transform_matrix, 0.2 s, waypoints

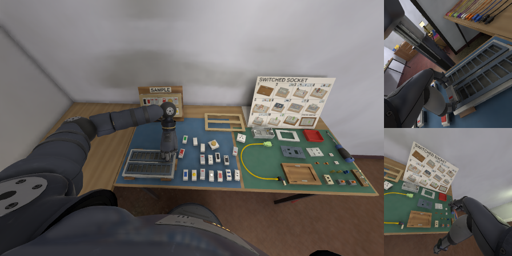R 360 -470 351, 0 0 -100, 97 -25 0, 96, tips 15 -12 123, 21 106 124, 4 106 125, -13 107 122, -28 104 102. L 372 195 70, -2 -2 -100, 98 20 -2, 40, tips 15 -19 125, 24 -74 125, 7 -75 125, -10 -42 57, -22 -41 52. Base. Camera 122 16 657, 59 14 -80, 23 -97 0
right matrix: 0.246 0.969 0.002 0.360 0.969 -0.246 0.000 -0.470 0.000 0.002 -1.000 0.351; gripper: 0.096; thumb: 0.015 -0.012 0.123; index: 0.021 0.106 0.124; middle: 0.004 0.106 0.125; ring: -0.013 0.107 0.122; little: -0.028 0.104 0.102
left matrix: -0.200 0.980 -0.016 0.372 0.980 0.199 -0.020 0.195 -0.017 -0.019 -1.000 0.070; gripper: 0.040; thumb: 0.015 -0.019 0.125; index: 0.024 -0.074 0.125; middle: 0.007 -0.075 0.125; ring: -0.010 -0.042 0.057; little: -0.022 -0.041 0.052
base: 0.000 0.000 0.000

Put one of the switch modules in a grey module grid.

right matrix: 0.246 0.969 0.001 0.360 0.969 -0.246 -0.001 -0.470 0.000 0.002 -1.000 0.351
left matrix: -0.203 0.979 -0.017 0.372 0.979 0.203 -0.025 0.195 -0.021 -0.021 -1.000 0.060; gripper: 0.026; thumb: 0.016 -0.027 0.124; index: 0.024 -0.071 0.125; middle: 0.006 -0.071 0.124; ring: -0.011 -0.042 0.057; little: -0.021 -0.040 0.053
